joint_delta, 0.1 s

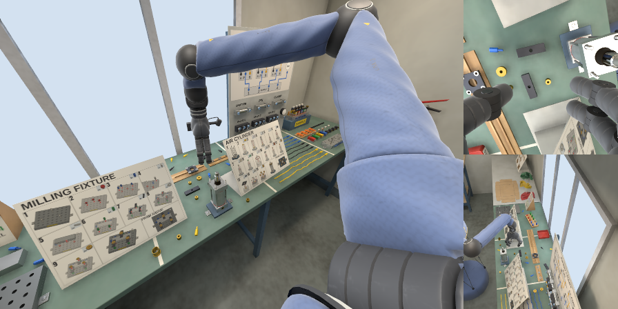R joints 128 38 -116 115 -77 25 -3, 689 -204 248, 1 0 -100, -97 25 -1, 64, tips 0 -44 176, 15 43 178, -15 42 178. Torso joints 640. Base. Camera 135 -48 634, 73 -39 -57, -47 -88 0

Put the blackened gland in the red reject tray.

R564509459568537531592501t500500500i500500500m500500500 T499 B500500500
